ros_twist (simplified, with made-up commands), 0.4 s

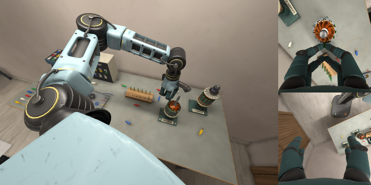R 273 -388 589, 0 0 -100, 0 100 0, 112, tips 19 -66 131, 19 66 131, -19 66 131, -19 -66 131. L 439 141 194, 0 -10 -99, -100 10 -1, 2, tips 19 8 131, 19 -10 132, -19 -6 130, -19 6 130. Base. Head 42 54. Camera 107 49 649, 43 39 -81, 67 -74 0

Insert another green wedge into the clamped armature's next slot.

right_twist: {linear: {x: 0.000, y: 0.000, z: 0.000}, angular: {x: 0.00, y: 0.00, z: 0.00}}
right_gripper: {position: 0.112}
right_thumb: {thumb_x: 0.000, thumb_y: 0.000, thumb_z: 0.000}
right_index: {index_x: 0.000, index_y: 0.000, index_z: 0.000}
right_middle: {middle_x: 0.000, middle_y: 0.000, middle_z: 0.000}
right_ring: {ring_x: 0.000, ring_y: 0.000, ring_z: 0.000}
left_twist: {linear: {x: 0.001, y: 0.001, z: -0.023}, angular: {x: 0.00, y: 0.00, z: 0.00}}
left_gripper: {position: 0.000}
left_thumb: {thumb_x: 0.000, thumb_y: 0.000, thumb_z: 0.000}
left_index: {index_x: 0.000, index_y: 0.000, index_z: 0.000}
left_middle: {middle_x: 0.000, middle_y: 0.000, middle_z: 0.000}
left_ring: {ring_x: 0.000, ring_y: 0.000, ring_z: 0.000}
cmd_vel: {linear: {x: 0.000, y: 0.000}, angular: {z: 0.000}}
head: {pan: 0.00, tilt: 0.00}
